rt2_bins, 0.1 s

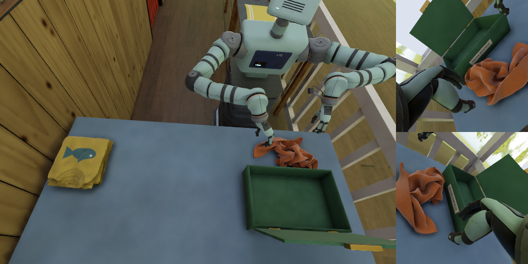R 570 -77 956, 0 0 -100, 79 62 0, 39, tips 13 14 104, 18 65 106, 4 65 105. L 491 177 967, 0 0 -100, -100 5 0, 38, tips 12 -14 104, 18 -65 105, 3 -65 105. Base. Camera 1020 -384 1697, -53 2 -85, -4 100 5

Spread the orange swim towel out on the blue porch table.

0 128 130 124 128 128 137 136 128 128 128 128 128 128 129 127 128 127 126 124 128 128 134 133 128 128 128 128 128 128 128 128 128 128 128 128
